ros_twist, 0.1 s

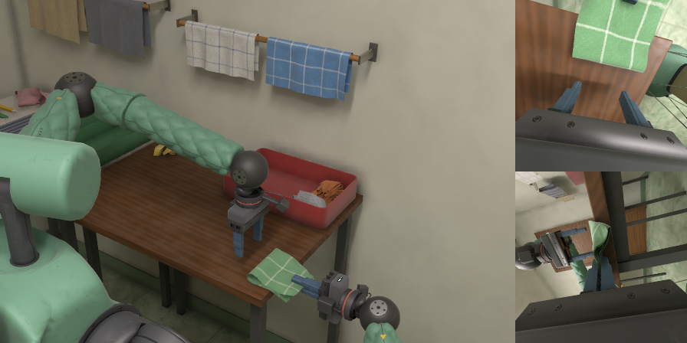R 612 -188 4, -1 100 0, 0 0 -100, 3. L 619 -42 50, 1 1 -100, -100 -1 -1, 70. Camera -357 -710 903, 73 48 -48, 56 -83 2

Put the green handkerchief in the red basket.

right_twist: {linear: {x: 0.000, y: 0.002, z: 0.000}, angular: {x: 0.00, y: 0.00, z: 0.00}}
right_gripper: {position: 0.004}
left_twist: {linear: {x: 0.005, y: 0.143, z: 0.093}, angular: {x: 0.01, y: -0.06, z: 0.31}}
left_gripper: {position: 0.070}
